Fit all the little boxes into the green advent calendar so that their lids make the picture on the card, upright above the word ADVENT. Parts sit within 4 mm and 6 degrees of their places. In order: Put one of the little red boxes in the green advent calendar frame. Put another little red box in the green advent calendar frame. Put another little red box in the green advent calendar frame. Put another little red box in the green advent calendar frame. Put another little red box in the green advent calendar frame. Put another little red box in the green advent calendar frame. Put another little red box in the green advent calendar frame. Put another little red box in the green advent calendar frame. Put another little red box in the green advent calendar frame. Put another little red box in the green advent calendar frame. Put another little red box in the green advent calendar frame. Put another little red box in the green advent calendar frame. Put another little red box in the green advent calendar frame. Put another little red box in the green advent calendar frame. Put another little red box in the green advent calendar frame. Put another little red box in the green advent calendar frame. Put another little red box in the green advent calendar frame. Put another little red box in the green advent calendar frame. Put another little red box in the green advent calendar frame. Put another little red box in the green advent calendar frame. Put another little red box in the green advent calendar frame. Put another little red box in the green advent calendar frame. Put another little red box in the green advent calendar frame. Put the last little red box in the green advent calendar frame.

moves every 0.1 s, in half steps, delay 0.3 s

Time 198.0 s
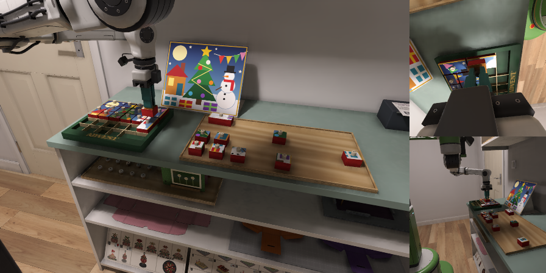C532 R449592449500600500474500404012e384520400

R395500514500502500500
R395502514
R395504512e492488467
R404506511
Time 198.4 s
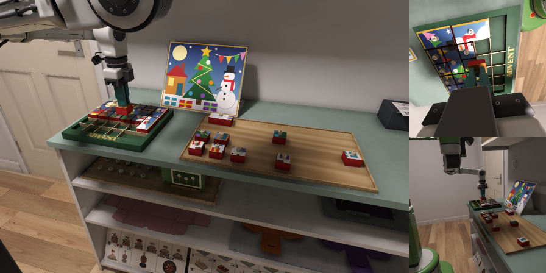C532 R427592452500600500473500404012e380517386

R414508511
R432510507
R451510506
R471508504
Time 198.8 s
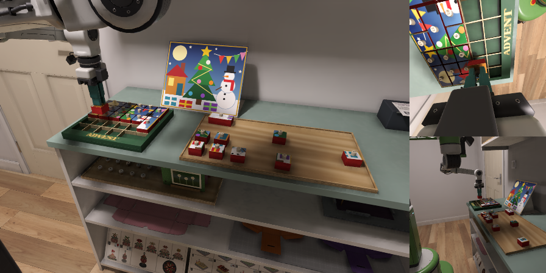C532 R405592455500600499473499404012e378515379

R486506502
hold
hold
R500500500
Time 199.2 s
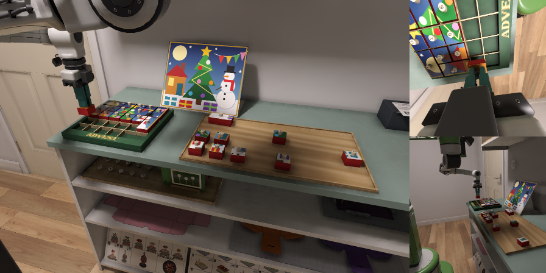C532 R394595456500600499473500404012e378517378

hold
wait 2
R502510500
R504520501
R502526500
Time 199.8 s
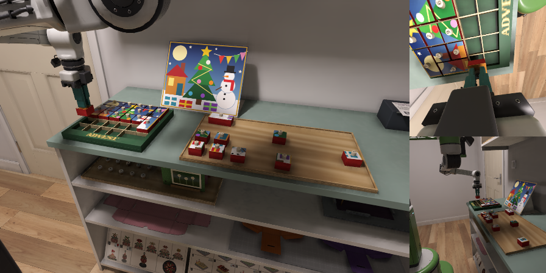C532 R393595456500600500473500404012e378517378

R500526500e502508502
R500524500
R500522500
R500520500
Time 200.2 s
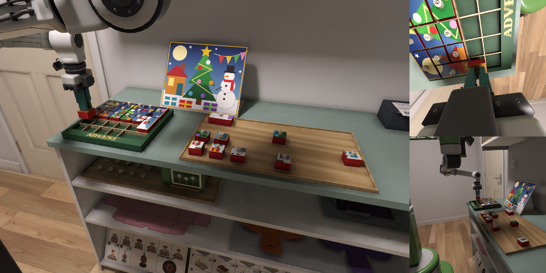C532 R393599457500600499473500404012e379519378

R500518500
R500512500
R500508500
hold
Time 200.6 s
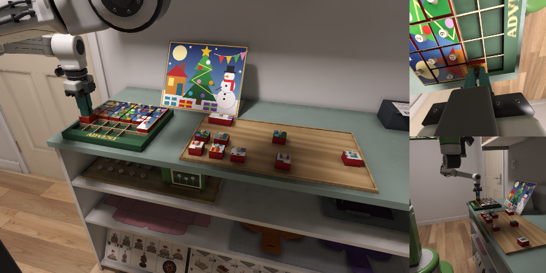C532 R393604457500600499473500404012e379521379

hold
hold
R500500500500500500510
R500500500500500500507
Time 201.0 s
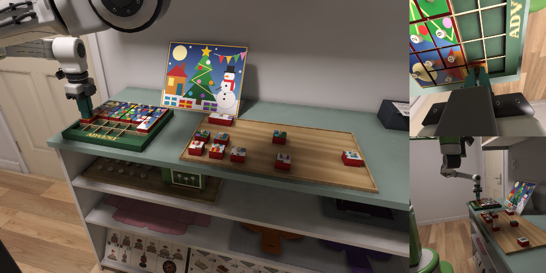C532 R393606457500600499473500404012e380523379

hold
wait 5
R500492500500502500511
R500478500500508500500
R508468497500518500500
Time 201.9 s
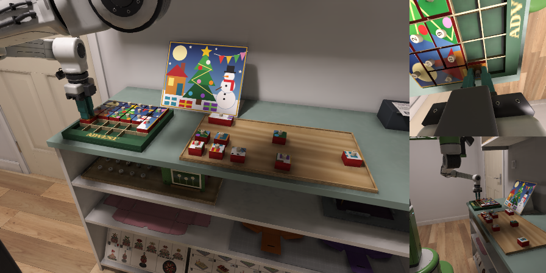C532 R393606457500600500473500404019e380523379

R523466493500526500500
R546470488500532500500
R569478483500534500500e496478499
R586488477500534500500
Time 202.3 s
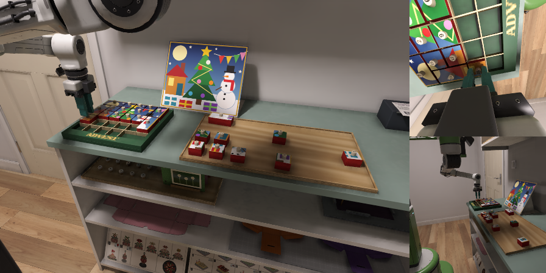C532 R394602457500600500466500406024e379521379

R600496475500534500500
R606500474500534498500
R609500472498532498500
R607500472498532500500e508502543
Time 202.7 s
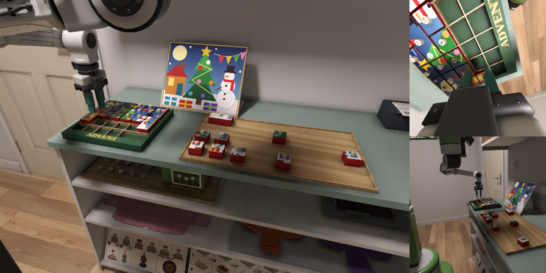C532 R407597453500600500445500417030e378517379

R609500472500534500500e511502552
R606498474500534500500
R609498472500534500500
R609500472500534498500
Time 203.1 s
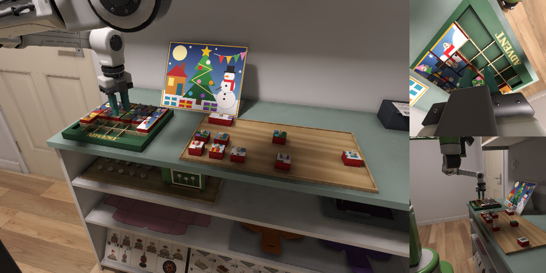C532 R430598447500600500426500433030e380518385

R607500472498534498500
R606498474498532500500
R608500474500532500500
R608500474500534500500
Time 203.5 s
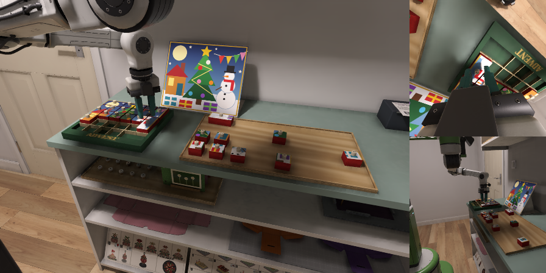C532 R453597441500600500411500454030e384520399

R607500472500534500500
R607500472500534500500
R607502472500534498500
R602506475500534498500
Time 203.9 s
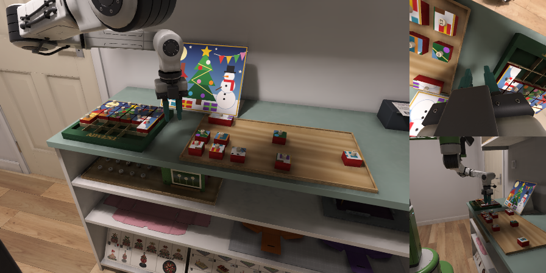C532 R476598435500600500403500477030e396526419

R594510476500532500500
R579512480500532500500
R558512486500534500500
R540510489500530498500
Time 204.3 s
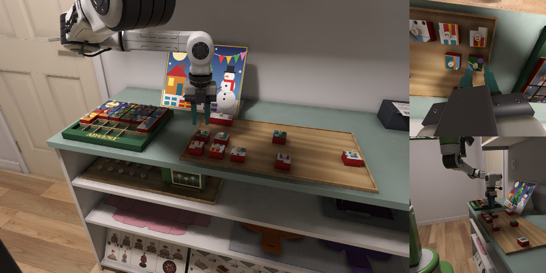C532 R499598429500600500400500502030e417531438

R523508493500522498500
R510506497500514500500
hold
R500500500500502500500
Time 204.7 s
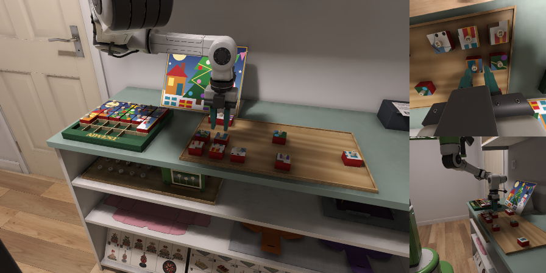C532 R512601426500600500403500526030e432534446

R500500500
hold
hold
hold
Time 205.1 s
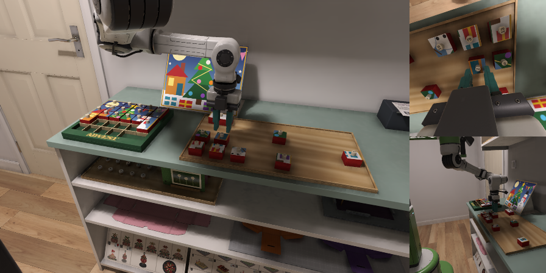C532 R513602426500600500405500532030e434534447

R500514498
R502526498
R502524500
R500514500500502500470
R500508500
R500504500
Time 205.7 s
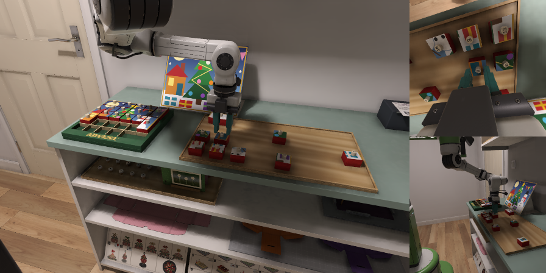C532 R514605426500600500405500532030e434535446

hold
hold
hold
hold
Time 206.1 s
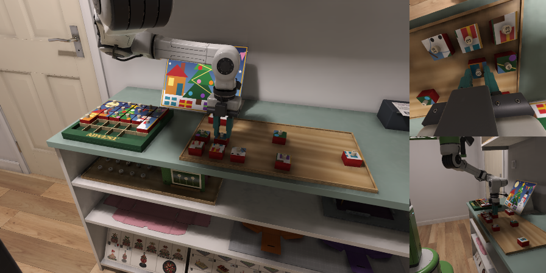C532 R514607426500600500406500533030e435536446

hold
hold
R500484500
R500466500500498500500
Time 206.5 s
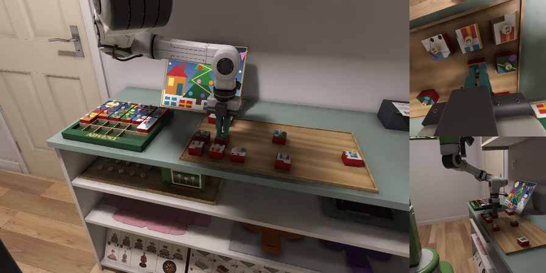C532 R514607426500600500406500533012e435536446

R500450498500492500500
R498446498500486500500
R492452501500476500500
R483462506500466500500
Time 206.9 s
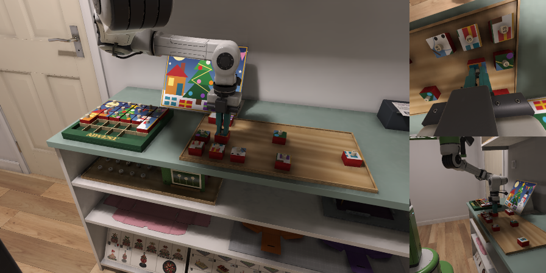C532 R514602426500600500405500532012e434535447

R473474506500462500500
R462484509500460500500
R454494510500460500500
R450498512500462500500
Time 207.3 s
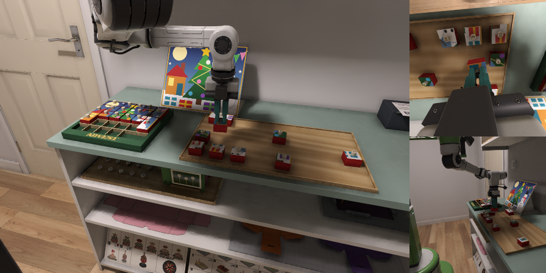C532 R511593426500600500401500512012e432532447

R448500513500462502500
R446500513500460502500
R446500513500460500500
R448498513500462500500
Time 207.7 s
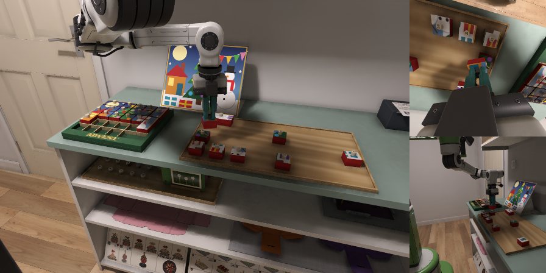C532 R501592429500600500401500483012e421532440

R448498513500462500500
R448500513500462500500
R448500511500462500500
R448500511500462502500
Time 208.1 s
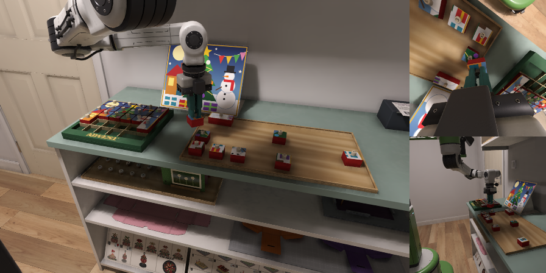C532 R490591432500600500411500455012e409532430

R448500513500462502500
R448500513500460500500
R446498513500460500500
R446498513500462500500
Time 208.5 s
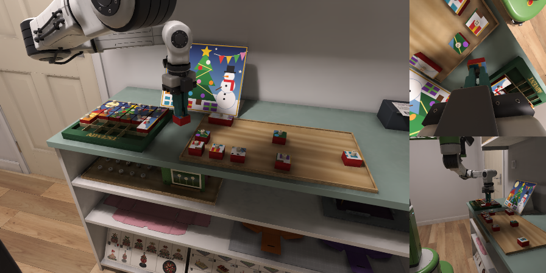C532 R479592434500600500427500432012e399532419

R448500513500462500500
R448500511500460500500
R448498511500462502500
R448498513500462502500
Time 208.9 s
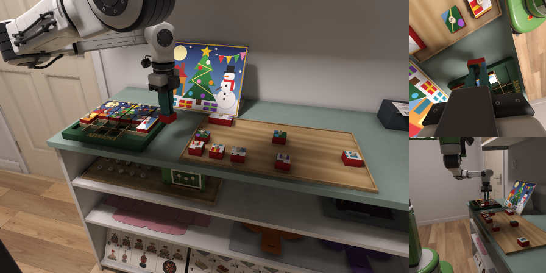C532 R467591437500600500450500414012e391532408

R448500513500462500500
R448500513502460500500
R448500513502460500500
R448500513500462500500
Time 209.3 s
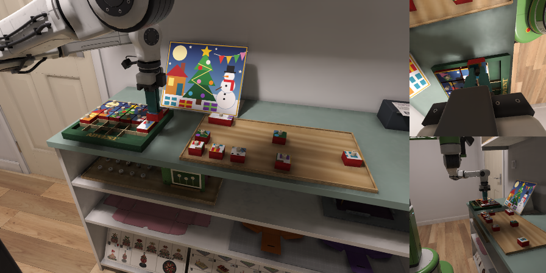C532 R456591440500600499477499403012e387532397

R448500513500462500500
R448500513500462502500
R448500511500460502500
R448498511500460500500
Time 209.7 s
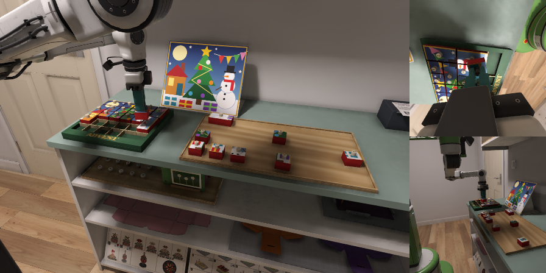C532 R445592443500600500506500400012e384533388

R448498513500462500500
R446500513500462500500
R448500513500462500500
R448498511502462500500
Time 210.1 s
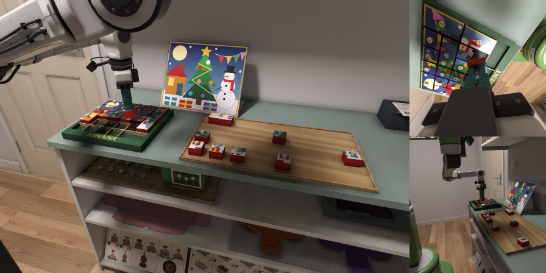C532 R433591446500600500535500406012e383533381

R448500513500462502500
R446500513500460502500e497496490
R448502513500460500500e498498488
R448502511502462500500
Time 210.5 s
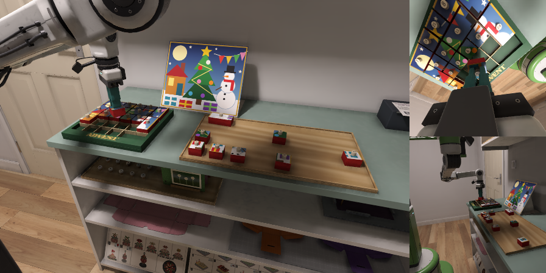C532 R422591449500600500560500420012e383534376

R452506512500462500500
R458508511500460500500
R467510508500460502500
R475510505500462502500
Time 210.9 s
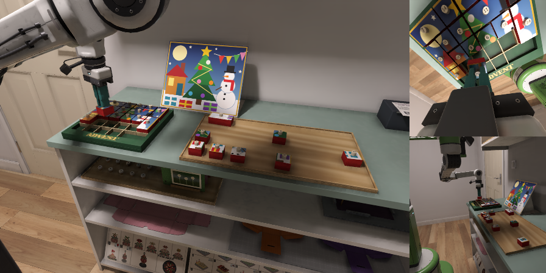C532 R411592451500600500580500440012e382534374

R485508504500470500500
R494506503502478500500
hold
R500500500
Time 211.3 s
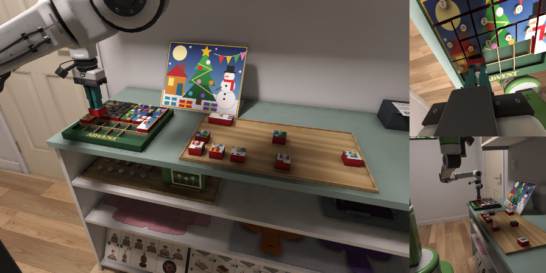C532 R404594453500600499594500465012e383537373

hold
hold
R500510498
R499522496
R500526498
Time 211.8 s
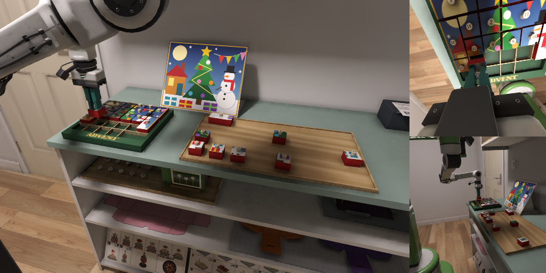C532 R404595453500600500596500472012e384538373

R500526498e504506503
R500524500
R500522500500498500500
R500520500
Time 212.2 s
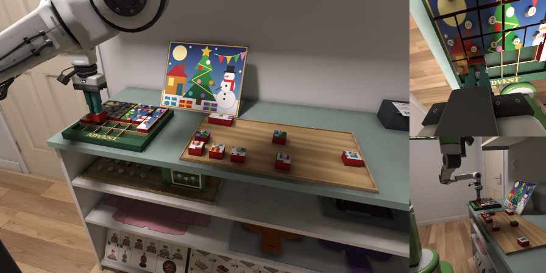C532 R404599453500600500596500472012e384540372

R500518500
R500514498
R500508498
R500504500
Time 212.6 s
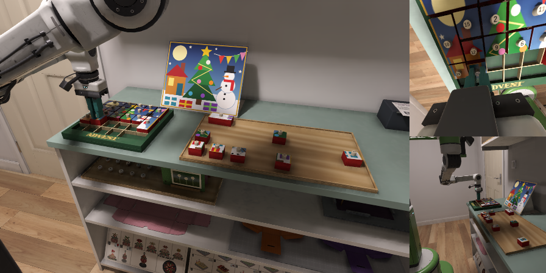C532 R404604453500600500596500473012e385542372

hold
hold
hold
R500500498500500500510
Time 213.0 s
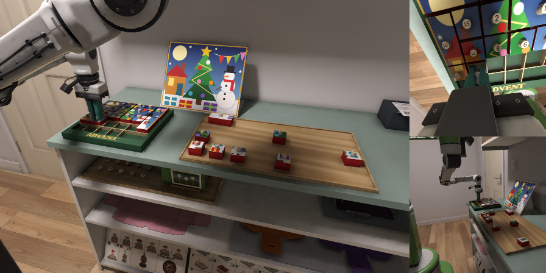C532 R404606453500600500596500473012e386543372

R500500498500500500507
hold
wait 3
R500490500500504500511
R500478500500508500500
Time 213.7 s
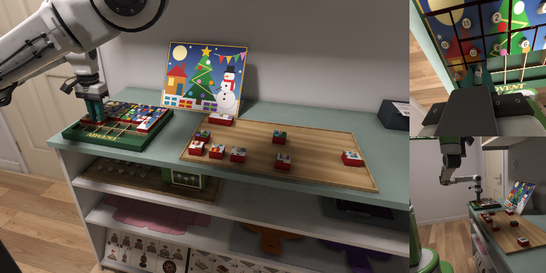C532 R404606453500600500596500473022e386543372

R510468499500514500500
R525466497500520500500
R545470494500524500500
R568478491500526500500
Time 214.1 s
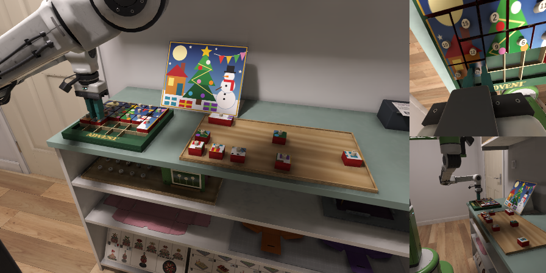C532 R404604453500600500595500470019e385542372

R588488487498528500500e501498522
R601496485498528500500e504504531
R609500484500528500500e509510538
R609500484500526498500e514514544
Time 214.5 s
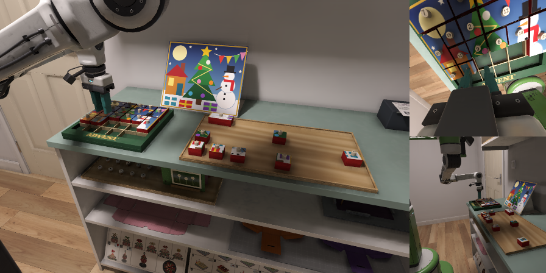C532 R413598451500600500589500454030e384540374

R609500484500526498500
R609500484500526500500
R611500484500528500500
R611498484498528500500
